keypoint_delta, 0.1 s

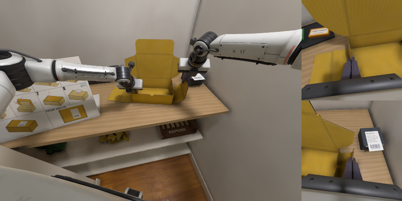R 198 337 501, 4 88 47, 100 0 -9, 2. L -99 427 515, 6 80 59, 100 -1 -9, 3. Base. Head 13 45. Camera 1296, 0 71 71, 100 0 0

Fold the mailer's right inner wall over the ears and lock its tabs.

R500501501495499500504499499 L500508501494504495503504494
